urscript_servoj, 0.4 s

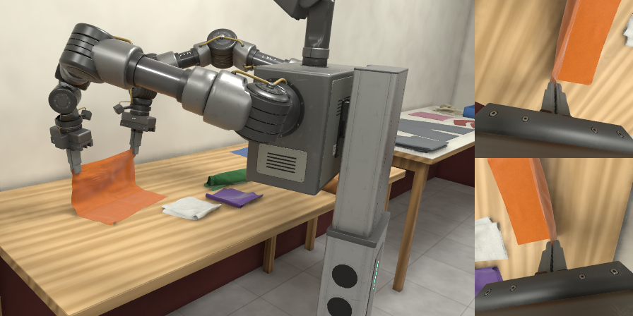R joints 108 -2 -129 63 -49 35 -106, 646 -37 938, 3 17 -98, 100 0 3, 2. L joints 107 20 -122 71 -61 27 55, 646 214 939, 3 -15 -99, -100 -1 -3, 2. Torso joints 703. Base. Camera -280 1061 1346, 42 -86 -28, -89 -46 7
servoj([1.8795, -0.0302, -2.2571, 1.0993, -0.8546, 0.6092, -1.8549]) # right
rq_move(251) # right
servoj([1.8615, 0.3530, -2.1322, 1.2427, -1.0651, 0.4709, 0.9554]) # left
rq_move(250) # left
set_torso([0.703])
set_base([0.000, 0.000, 0.0000])

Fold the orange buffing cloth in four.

servoj([1.8951, 0.0784, -2.1783, 1.4486, -0.8169, 0.2487, -1.7114]) # right
rq_move(255) # right
servoj([1.8531, 0.4999, -2.0643, 1.5892, -0.9947, 0.1608, 1.1091]) # left
rq_move(243) # left
set_base([0.000, 0.000, 0.0002])
